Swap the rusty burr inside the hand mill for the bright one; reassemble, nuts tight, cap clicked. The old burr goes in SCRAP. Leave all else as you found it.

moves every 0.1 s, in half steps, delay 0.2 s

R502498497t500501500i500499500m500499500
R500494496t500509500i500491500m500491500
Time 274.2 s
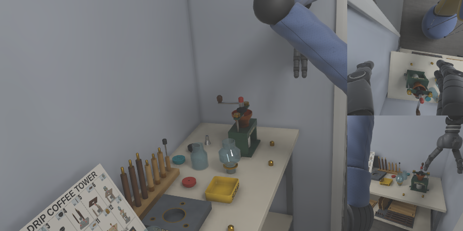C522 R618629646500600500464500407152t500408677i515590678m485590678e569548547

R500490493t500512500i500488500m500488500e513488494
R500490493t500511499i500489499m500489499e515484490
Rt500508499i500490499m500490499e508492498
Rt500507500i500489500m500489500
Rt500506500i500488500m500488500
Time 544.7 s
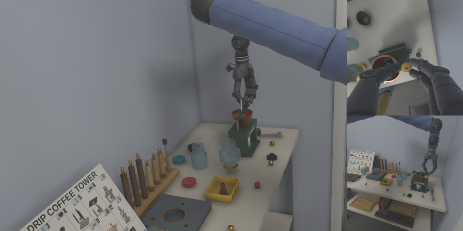C522 R557663658500600500570500571019t500479677i515520678m485521678e523542559

R501496499500578500500
R501496499501594501500t500510496i500494498m500491497
R501496499503602500500e536460516
R501498499501604499500
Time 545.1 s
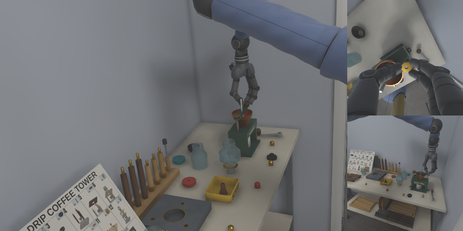C522 R557663658500600500592500538017t500480676i515519678m485520678e525539559

R501498499501606499500
R503498497501608501500
R502498496501610501500e550458519
R502498496501610499500
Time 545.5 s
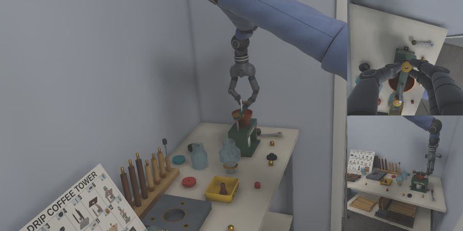C522 R557663659500600500593500462016t500480676i515519678m485520678e532529561

R502498496501610499500
R502498496501606499500e554468521
R500498494500590500500t500506498i500496499m500495499
R500498494500548500500t500501500i500499500m500499500
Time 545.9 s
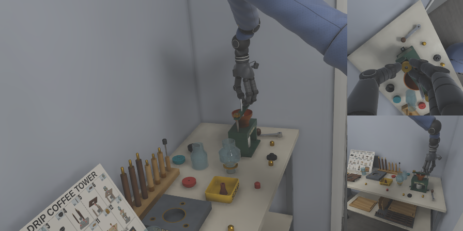C522 R557663659500600500536500407016t500480676i515519678m485519678e542519563

R500498494500502500500t500499500i500501500m500501500
R497496494500458500500t500498500i500503500m500503500
R496494496500426500500t500498500i500504500m500504500
R499494496500404500500t500498499i500504500m500505500
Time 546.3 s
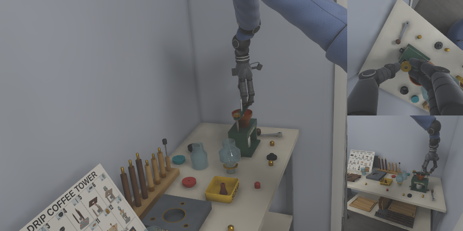C522 R557663659500600500512500401019t500477677i515519678m485519678e548514564

R503494497500394500500i500503500e459552502
R503496497499390501500
R503496497499390501500t500499500
R502498496499392501500
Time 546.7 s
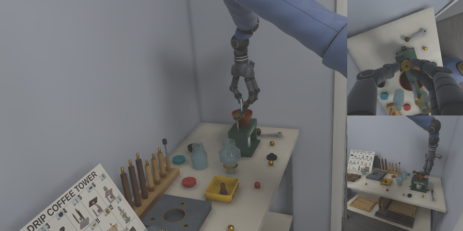C522 R557662659501600500574500433026t500475676i515524678m485524678e538521561

R502498496499394501500t500504501i500495500m500495500e471556507
R503498494499396501500
R504498496499396501500t500504500i500495500m500495500
R504496496500396500500t500505500i500499500m500499500e480556510
